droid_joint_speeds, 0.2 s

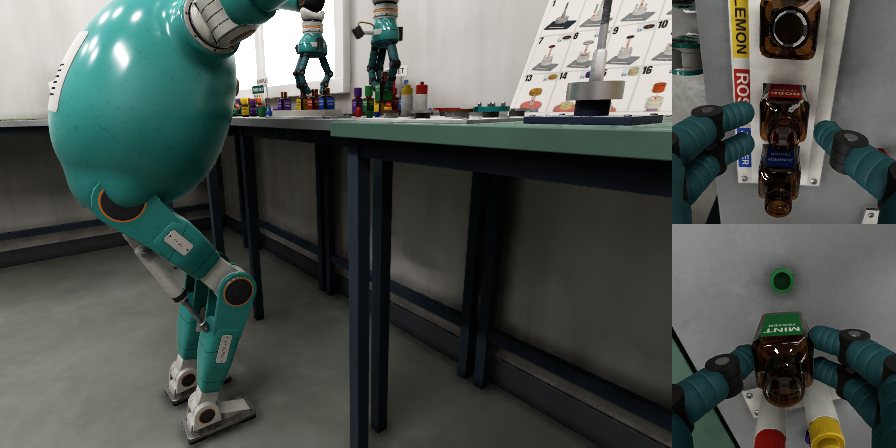R joints 140 95 -103 116 110 -86 -31, 447 -312 943, 0 0 -100, 23 97 0, 31, tips 0 -25 145, 12 23 146, -12 24 146. L joints 146 36 -93 101 -62 75 89, 401 -62 942, 0 0 -100, 100 0 0, 38, tips 0 28 146, 12 -27 147, -12 -27 146. Torso joints 371. Base. Camera -270 -1100 883, 56 78 -28, 81 -58 -2

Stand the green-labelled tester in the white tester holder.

[0.28, -0.44, 0.07, 0.11, 0.26, -0.02, 1.17, 0.87, 0.000, 0.000, 0.000, 0.000, 0.000, 0.000, 0.000, 0.000, 0.000, 0.04, 0.28, 0.07, -0.11, 0.11, 0.26, -0.31, 0.76, 0.000, -0.013, 0.000, 0.000, 0.017, 0.000, 0.000, 0.016, 0.000, -0.001, 0.000, 0.000, 0.00]
